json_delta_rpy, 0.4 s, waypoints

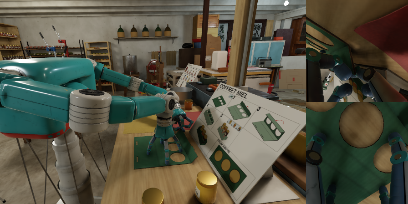R 530 -118 816, 0 -1 -100, 17 -99 1, 126, tips 0 -69 124, 70 0 125, 0 70 124, -67 0 126. L 628 39 820, 25 -73 -64, 0 66 -75, 0, tips 0 -11 116, 19 0 91, 0 -19 91, -19 0 91. Base. Camera 540 -684 1219, -9 95 -31, 100 8 -3

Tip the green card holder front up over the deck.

{"right": {"position": {"x": -19.9, "y": -1.6, "z": 15.0}, "rotation": {"roll": -0.3, "pitch": 0.3, "yaw": -0.5}, "thumb": {"thumb_x": 0.0, "thumb_y": -3.4, "thumb_z": -1.3}, "index": {"index_x": 1.4, "index_y": 0.0, "index_z": -1.4}, "middle": {"middle_x": 0.0, "middle_y": 1.9, "middle_z": -1.6}, "ring": {"ring_x": -4.6, "ring_y": 0.0, "ring_z": -1.7}}, "left": {"rotation": {"roll": 0.3, "pitch": 0.2, "yaw": -0.3}, "grip": 0.04, "thumb": {"thumb_x": 0.0, "thumb_y": 10.0, "thumb_z": 7.1}, "index": {"index_x": 0.1, "index_y": 0.0, "index_z": -0.1}, "middle": {"middle_x": 0.0, "middle_y": 0.2, "middle_z": -0.3}, "ring": {"ring_x": -0.4, "ring_y": 0.0, "ring_z": -0.1}}, "base": {"forward": -0.7, "left": 0.0, "turn_left": 0.0}}
